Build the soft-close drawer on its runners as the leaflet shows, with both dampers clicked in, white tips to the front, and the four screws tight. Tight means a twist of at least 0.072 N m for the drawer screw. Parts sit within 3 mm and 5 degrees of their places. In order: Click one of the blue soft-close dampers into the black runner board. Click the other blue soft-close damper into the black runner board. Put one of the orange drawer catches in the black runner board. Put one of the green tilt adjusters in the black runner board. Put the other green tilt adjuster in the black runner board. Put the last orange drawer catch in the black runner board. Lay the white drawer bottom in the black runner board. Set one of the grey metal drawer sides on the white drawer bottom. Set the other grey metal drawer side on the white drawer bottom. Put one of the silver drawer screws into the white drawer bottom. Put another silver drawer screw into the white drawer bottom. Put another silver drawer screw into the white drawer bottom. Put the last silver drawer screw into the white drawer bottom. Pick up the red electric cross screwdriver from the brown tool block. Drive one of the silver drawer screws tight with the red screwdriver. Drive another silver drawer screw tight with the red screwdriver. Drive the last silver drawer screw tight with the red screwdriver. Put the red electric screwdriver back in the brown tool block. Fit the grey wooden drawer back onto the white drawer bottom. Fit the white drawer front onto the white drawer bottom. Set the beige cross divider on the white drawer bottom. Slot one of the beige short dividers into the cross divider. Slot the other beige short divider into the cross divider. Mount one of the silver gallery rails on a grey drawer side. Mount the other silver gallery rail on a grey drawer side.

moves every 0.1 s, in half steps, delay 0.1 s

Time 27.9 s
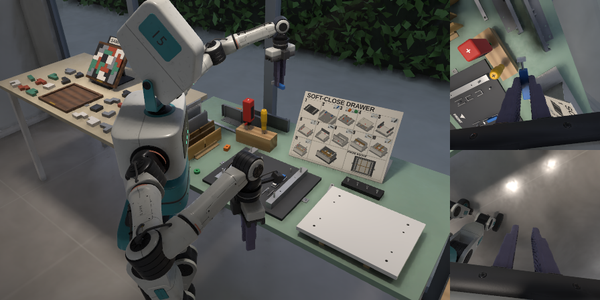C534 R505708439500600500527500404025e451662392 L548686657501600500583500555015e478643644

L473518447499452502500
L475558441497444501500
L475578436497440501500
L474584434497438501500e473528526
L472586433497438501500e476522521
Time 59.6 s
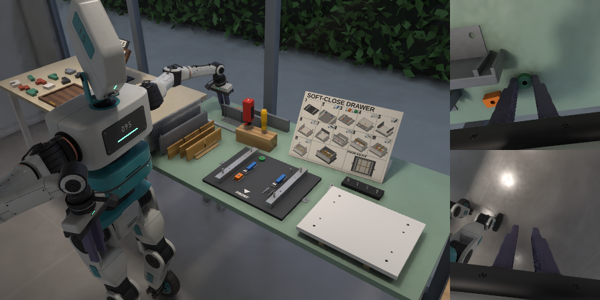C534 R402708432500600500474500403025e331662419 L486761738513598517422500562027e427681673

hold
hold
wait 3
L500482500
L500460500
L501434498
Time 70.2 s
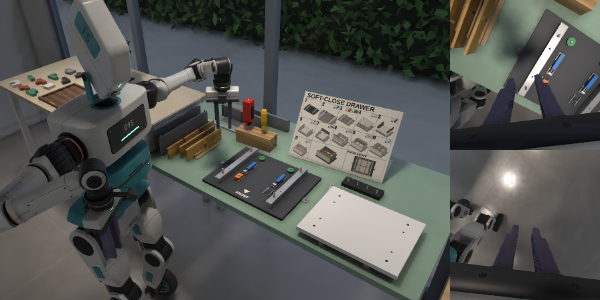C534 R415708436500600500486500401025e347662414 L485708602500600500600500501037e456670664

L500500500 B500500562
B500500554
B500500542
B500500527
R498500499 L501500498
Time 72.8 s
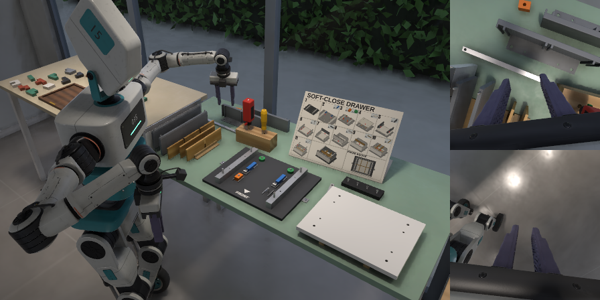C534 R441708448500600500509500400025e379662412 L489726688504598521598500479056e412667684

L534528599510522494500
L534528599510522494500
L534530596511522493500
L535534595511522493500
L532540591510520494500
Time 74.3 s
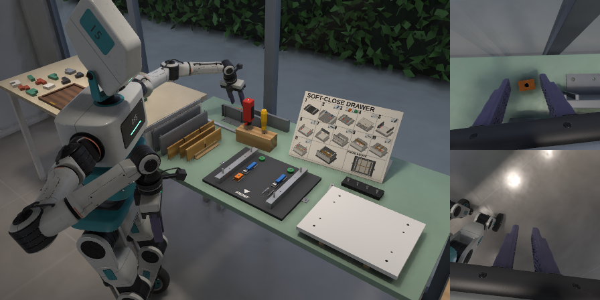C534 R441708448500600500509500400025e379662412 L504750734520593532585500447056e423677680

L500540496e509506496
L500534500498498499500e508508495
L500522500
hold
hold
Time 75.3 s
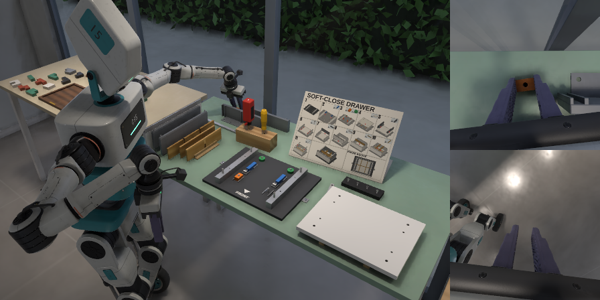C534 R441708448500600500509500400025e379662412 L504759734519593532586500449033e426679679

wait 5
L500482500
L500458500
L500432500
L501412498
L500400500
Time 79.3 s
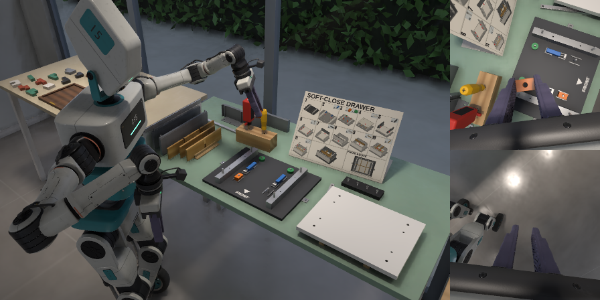C534 R441708448500600499509499400025e379662412 L524696601536593492479500402033e458671656

L514500390500530500500
L513500392501530498500
L515504393499528497500
L514516394498528499500
L511534402498528499500
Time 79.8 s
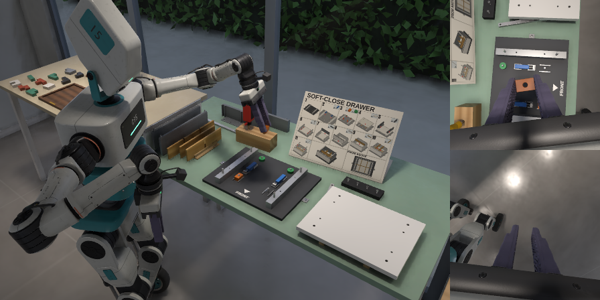C534 R441708448500600499509499400025e379662412 L528696571532593483452500412033e469669637

L511560423498522499500
L506584446498514499500
L504598470498508499500
L502604489
L500608500
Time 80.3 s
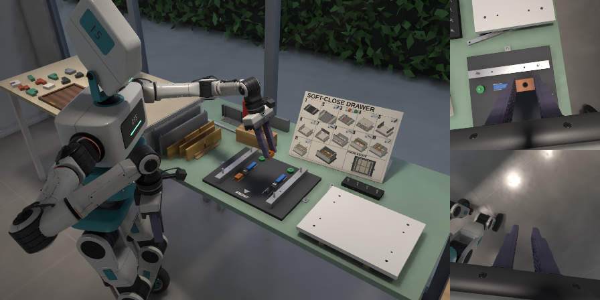C534 R441708448500600500509500400025e379662412 L531714552529593477437500422033e471678626

L499608502
L500600500
L500592500
L500570500e491524504
L500546500
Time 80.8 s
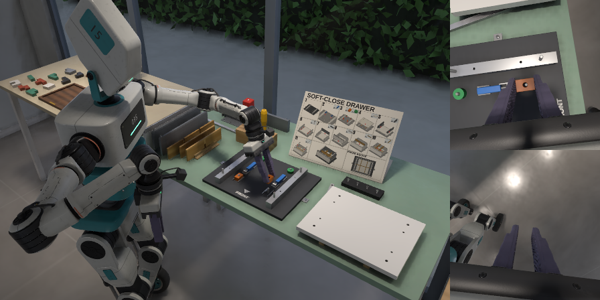C534 R441708448500600500509500400025e379662412 L531743552529593477437500422033e468691628

L499522502
L499508502
hold
hold
hold
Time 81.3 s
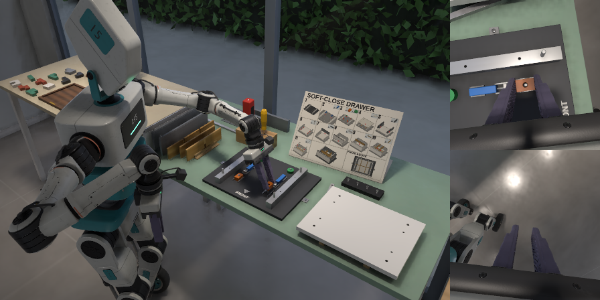C534 R441708448500600500509500400025e379662412 L531749552529593476437500422033e467693629

hold
L498498499
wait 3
L500502500
L499508502
L499512502
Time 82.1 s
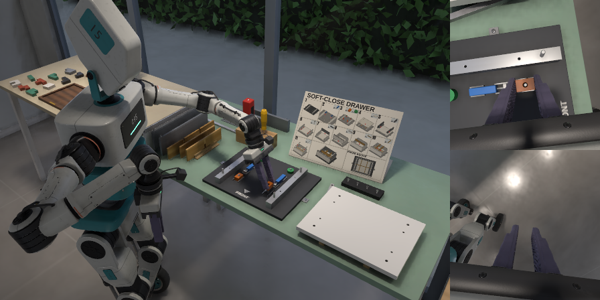C534 R441708448500600500509500400025e379662412 L531749552529593476437500422033e467693629

L501512503
L502510501
L500510500
L500512500503500499500
L500512500
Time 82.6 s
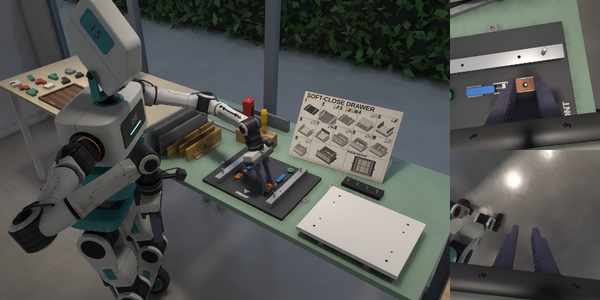C534 R441708448500600500509500400025e379662412 L531752553529593477437500422033e467694629

L500512500500500500500
L500512500
L500510500
L500510500
hold
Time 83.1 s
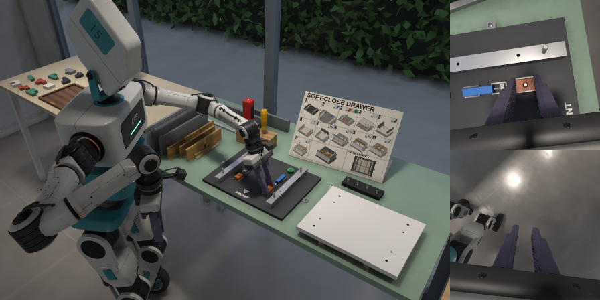C534 R441708448500600500509500400025e379662412 L531755553529593477437500422033e466696628

hold
L500504500500500500514
L500502500500500500510
L500500500
hold
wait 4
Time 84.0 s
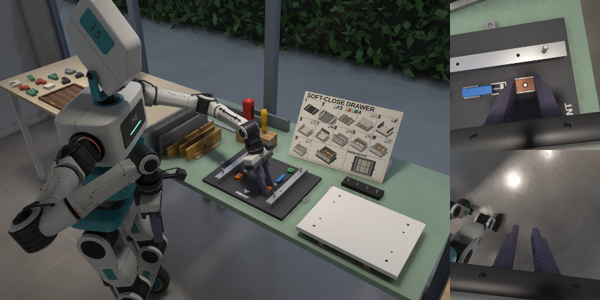C534 R441708448500600500509500400025e379662412 L531755553529593477437500422043e466696628

hold
hold
L500482500
L498462503
L487440518501494503500
L472430535503486506500
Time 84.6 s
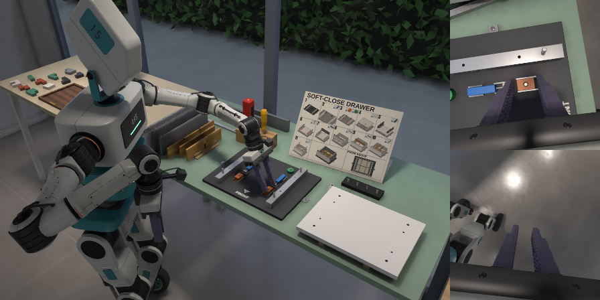C534 R441708448500600500509500400025e379662412 L530750553529593477438500422043e467694629

L459434555505480508500
L446444568504474509500
L439450576505470512500
L437456579506470513500
L436460581506470513500
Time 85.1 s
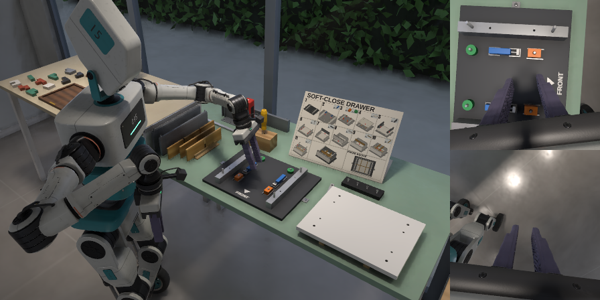C534 R441708449500600500509500400025e379662412 L517733570526596487457499410043e464688641

L436460581505470512500
L436460581505470512500
L434458580505470515500e471472550
L435458578504468514500e466458554
L435458578501468514500e457454558
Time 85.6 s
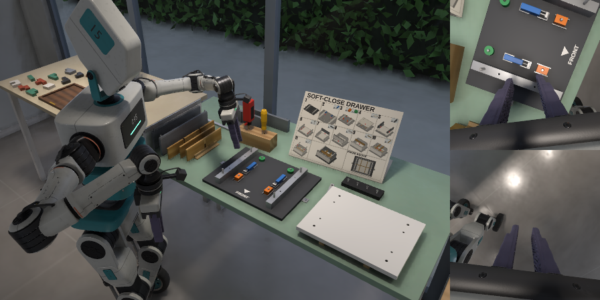C534 R441708448500600500509500400025e379662412 L499722592519598496484499401043e456682656

L433458579501470514500e450454557
L434458577499470513500e441458556
L434460577499468513500
L434460577501470514500
L437466575501470514500
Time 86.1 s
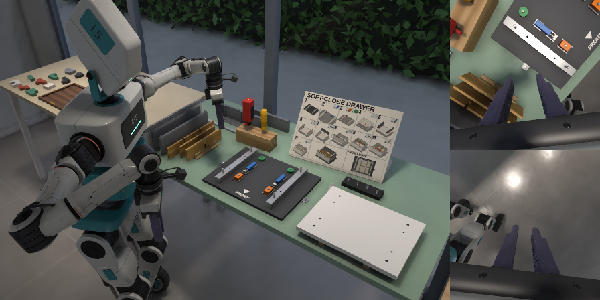C534 R441708448500600500509500400025e379662412 L481710613509600500513499401043e441671672

L442476568499472513500
L457494549498480511500
L476508530500488507500
L488510512
hold
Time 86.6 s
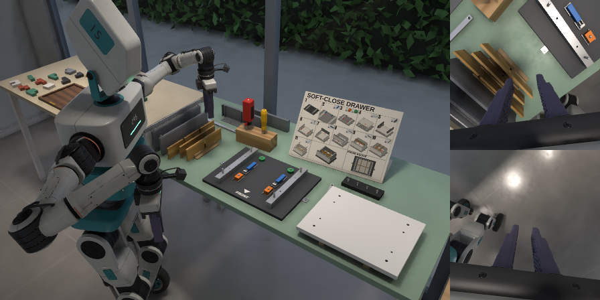C534 R441708449500600500509500400025e379662412 L470707626500600500532500405043e426668680

hold
hold
B500500496
B500500485
L500500500 B500500469
R498500499 L501500498 B500500455
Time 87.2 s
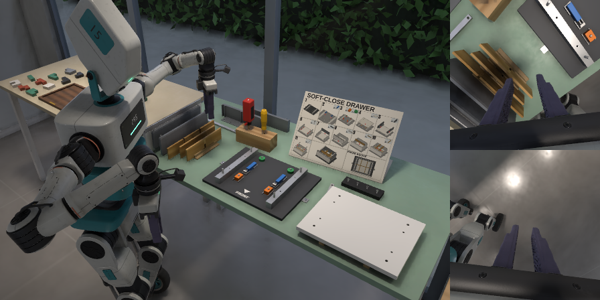C534 R439708447500600499507499400025e377662412 L471708624500600500530500405043e429668679

B500500443
R498500499 B500500436
B500500432
R498500499 B500500433
B500500438
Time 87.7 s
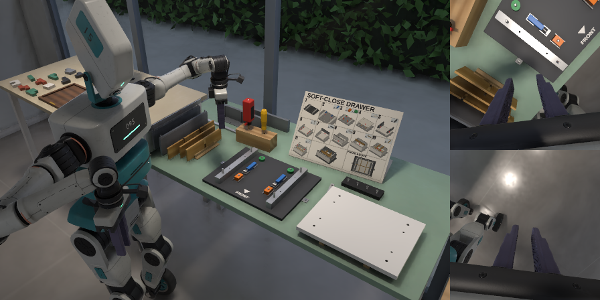C534 R415708436500600500485500401025e346663415 L485708601500600500508500400043e455668664

B500500447
R502500501 B500500459
B500500474
B500500490
R502500501 L501500503 B505500499
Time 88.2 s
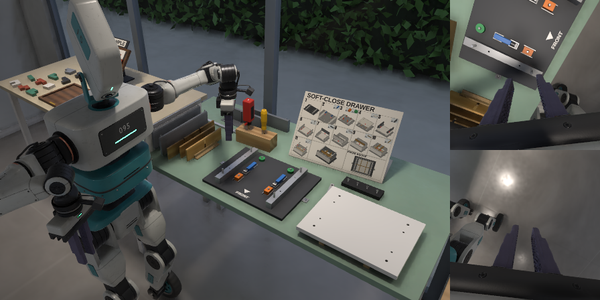C534 R393708430500600500468500405025e322663422 L492708580500600501490501400043e475668647

B513500501
B522500500
B531500500
B539500500
R503500499 B546500500
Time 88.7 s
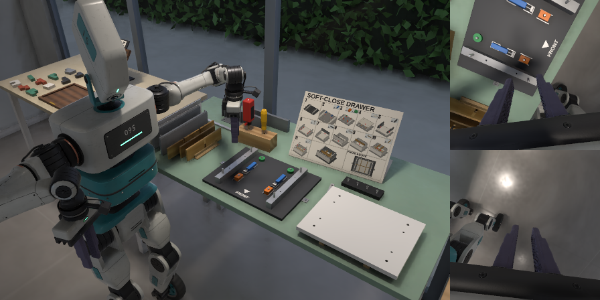C534 R401708425500600499467500405025e329663417 L500707576500600500490500401043e482668643

B552500500
B557500500
B562500500
B565500500
B567500501
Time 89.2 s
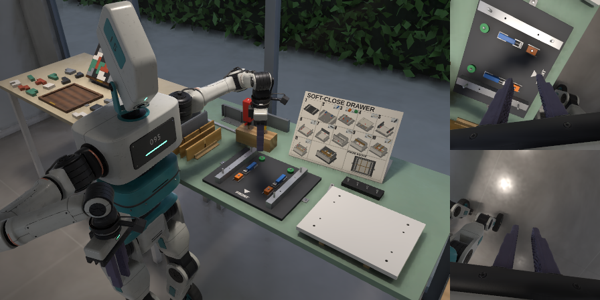C534 R426708409500600499467500405025e354662401 L524708559500600500490500401043e506668626

B568500501
B568500500
B567500500
B564500500
B559500500
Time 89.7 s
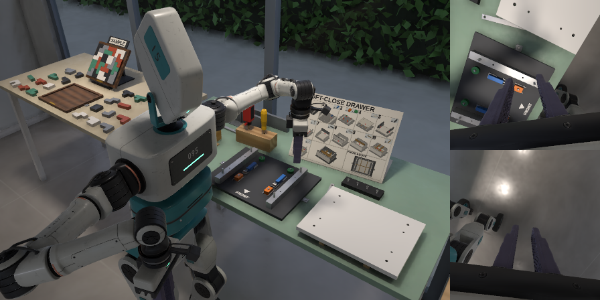C534 R457708388500600500468500405025e386662380 L556708539500600500490500400043e538668606

B554500500
B548500501
B542500501
B534500500
B526500500
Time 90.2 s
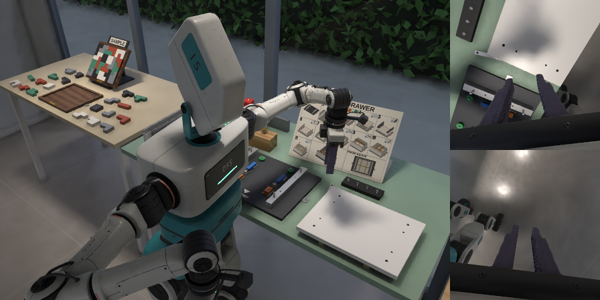C534 R482708372500600500468500405025e410662364 L580708523500600500490500400043e562668590

B517500500
B508500500
B501500503
B499500510
B500500518
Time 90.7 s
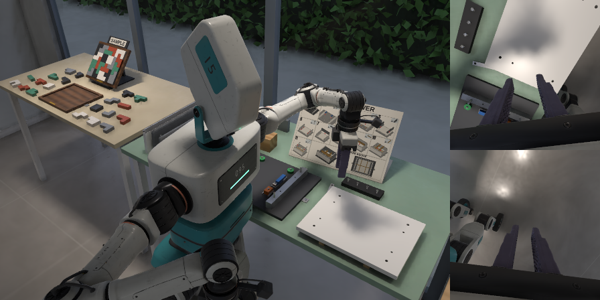C534 R489708368500600500468500405025e417662359 L587708519500600501491500400043e568668586

B501500527
R503500499 B501500536
R502500501 L499500502 B500500544
B500500551
L499500502 B500500557
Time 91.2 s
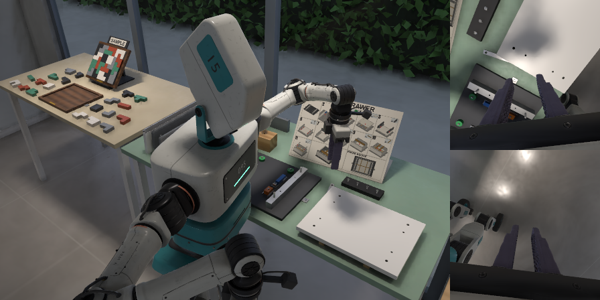C534 R503708371500600500479500402025e433662354 L582708532500600500502500400043e556668597

B500500563
B500500569
R502500501 L499500502 B500500573
B500500576
B500500578
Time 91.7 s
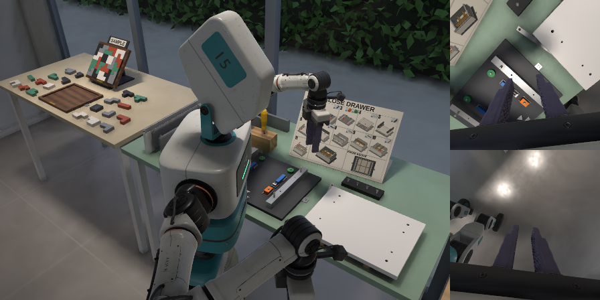C534 R531708383500600500504500400025e467662350 L568708560500600500527500404043e526668615

B500500580
B500500581
B500500580
B500500579
B500500576
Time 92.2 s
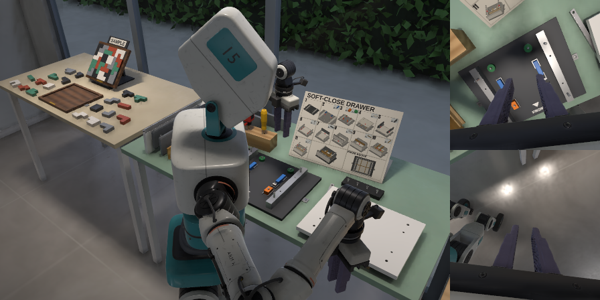C534 R560708407500600500534500406025e510662356 L541708586500600500555500416043e485668627

B500500573
B500500568
B500500563
B500500557
B500500551
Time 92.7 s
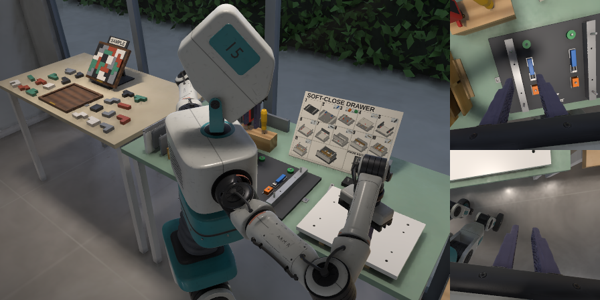C534 R578708435500600500558500419025e544662372 L512708602500600500575500434043e447668626

R499500497 B500500543
B500500535
B500500527
L503500499 B500500519
B500500510
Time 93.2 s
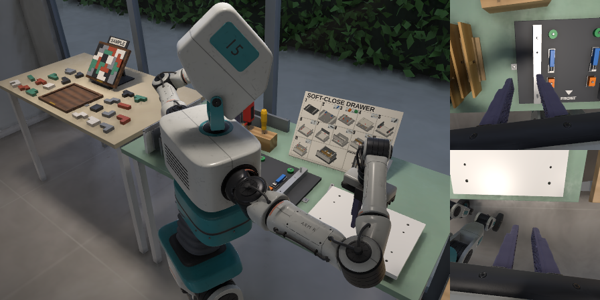C534 R585708452500600500570500429025e561662385 L494708608500600500585500447043e426668621

R499500497
hold
hold
hold
hold
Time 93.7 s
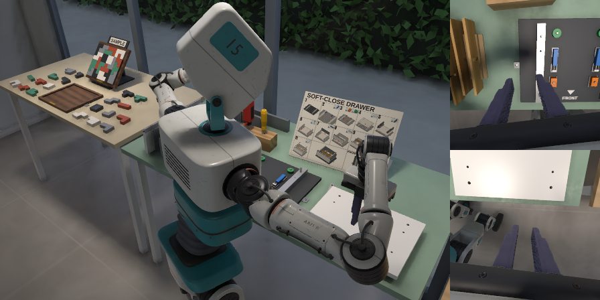C534 R586708454501600500572500430025e563662386 L492708608500600500586500448043e424668620

R509506501500506500540 L513506487500494500500
R519512504499514502540 L527512470498484499500
R533520508500524504540 L546520450497474501500
R545526510501532503540 L560528438496468502500
R558534511501542503540 L569532427497464501500
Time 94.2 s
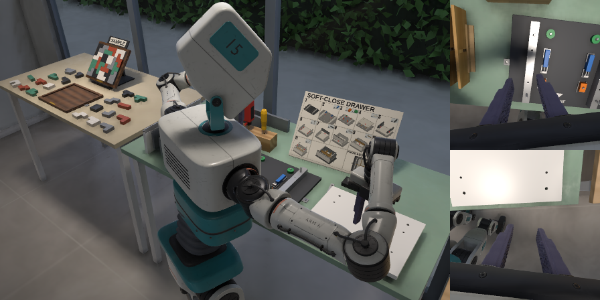C534 R591711455498600500561501421055e564662388 L500711600499600499592500461043e431670622

R571540514500552504540 L571532423496460500500
R579546516499558506533 L571532423496460500500
R582548518500560504500 L572534424496460500500e595512493
R585550518500562504500 L572532422496460500500
R585550518500562504500 L574532423496460500540
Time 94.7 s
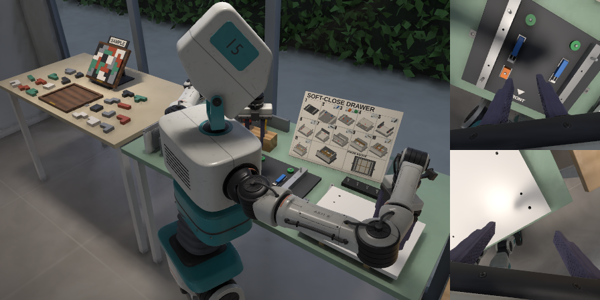C534 R611723460493600501514502401111e572662397 L519720579499600495600501498043e458674624

R587550519501562503500 L572534424495460497540
R586548520501562503500 L572532424495460497540
R579546519500558504500e529504561 L572530424495460497540
R576546517501552503500 L572532424498460496533
R565542515502544501500 L575532424498458496500
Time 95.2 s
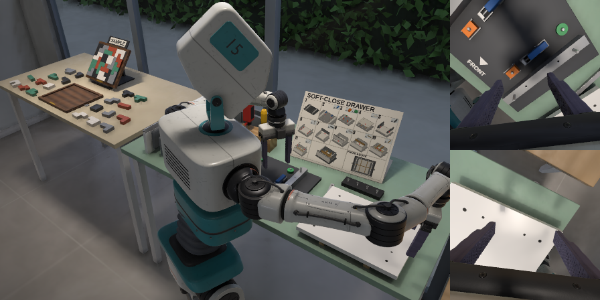C534 R634736464489599506458500409111e582664413 L539729558503600492594500535083e483679615

R548542512501536503500 L575532424496458495500e570512448
R533538508500524500500 L572534424496460495500
R518530506498512499500 L572534429496462495500
R506516501 L568538431496464495500
R502506501501500498500 L561540441498468496500
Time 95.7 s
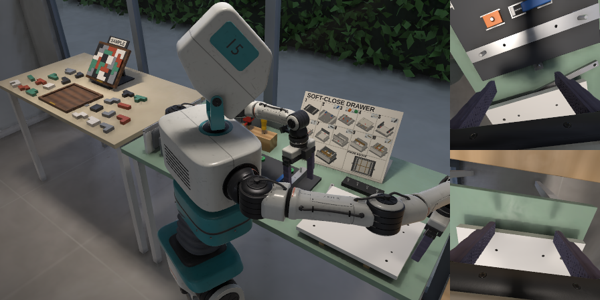C534 R644746467488599508437499422111e586669425 L559739537508599491574500567111e503684600

L542538460498478496500
L522532478498488496500
L510520494498494499500
hold
hold
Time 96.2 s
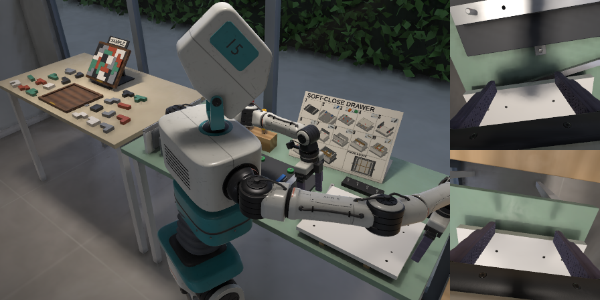C534 R644747467489599509437500422111e586670425 L567747529510599491563500578111e510689590

hold
hold
R500514500 L499514502
R500532500 L500532500501500498500
R501544503 L500544500
R500546504 L500548500
